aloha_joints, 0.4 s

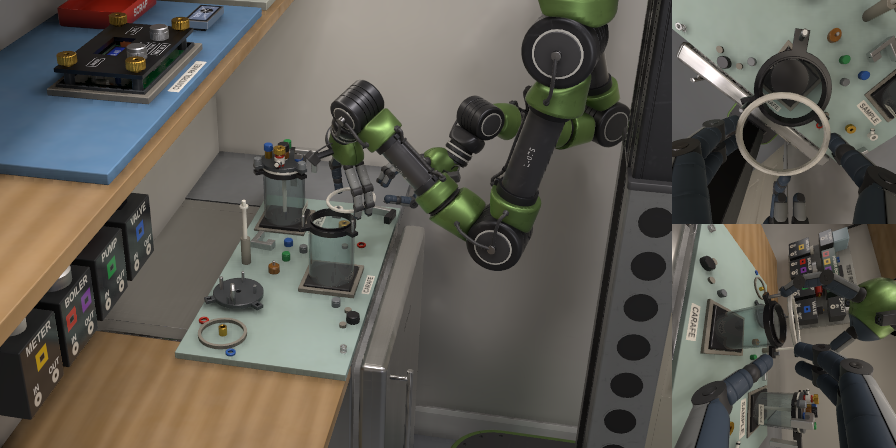R joints -42 -29 137 -2 -73 13, 387 18 195, 82 52 -24, 26 4 96, 23, tips 0 -21 146, 12 19 147, -12 19 147. L joints -11 6 126 29 -101 154, 453 82 200, -8 -5 -100, 60 -80 -1, 92, tips 0 55 145, 12 -54 147, -12 -54 147. Torso joints 699. Base. Camera 124 1795 1117, 18 -85 -49, -98 -21 0
[-0.199, 0.101, 2.205, 0.513, -1.771, 2.692, 0.73, 0.000, 0.055, 0.145, 0.012, -0.054, 0.147, -0.012, -0.054, 0.147, -0.731, -0.501, 2.399, -0.035, -1.267, 0.226, 0.18, 0.000, -0.021, 0.146, 0.012, 0.019, 0.147, -0.012, 0.019, 0.147, 0.699, 0.000, 0.000, 0.000]

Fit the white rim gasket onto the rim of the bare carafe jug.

[-0.164, 0.140, 2.161, 0.578, -1.803, 2.558, 0.61, 0.000, 0.049, 0.146, 0.012, -0.049, 0.147, -0.012, -0.051, 0.147, -0.571, -0.589, 2.445, 0.063, -1.225, 0.066, 0.18, 0.000, -0.021, 0.146, 0.012, 0.019, 0.146, -0.012, 0.019, 0.147, 0.699, 0.000, 0.000, 0.000]
